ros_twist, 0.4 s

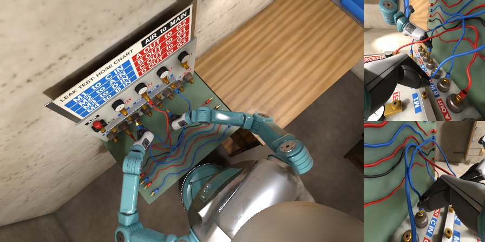R 508 -60 952, 70 -6 -71, -5 99 -14, 0, tips 14 37 126, 16 54 126, 6 44 65. L 529 117 1037, 71 0 -70, 0 100 0, 0, tips 12 -40 125, 16 -55 127, 6 -45 65. Base. Camera 236 106 2104, 19 -16 -97, -64 -77 0

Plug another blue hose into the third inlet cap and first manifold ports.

right_twist: {linear: {x: 0.016, y: 0.012, z: -0.039}, angular: {x: 0.00, y: 0.00, z: 0.00}}
right_gripper: {position: 0.000}
right_thumb: {thumb_x: -0.001, thumb_y: -0.005, thumb_z: 0.005}
right_index: {index_x: -0.002, index_y: 0.008, index_z: 0.005}
right_middle: {middle_x: 0.000, middle_y: 0.000, middle_z: 0.004}
left_twist: {linear: {x: 0.001, y: -0.001, z: -0.001}, angular: {x: 0.00, y: 0.00, z: -0.01}}
left_gripper: {position: 0.000}
left_thumb: {thumb_x: 0.000, thumb_y: 0.000, thumb_z: 0.000}
left_index: {index_x: 0.000, index_y: 0.000, index_z: 0.000}
left_middle: {middle_x: 0.000, middle_y: 0.000, middle_z: 0.000}
cmd_vel: {linear: {x: 0.000, y: 0.000}, angular: {z: 0.000}}
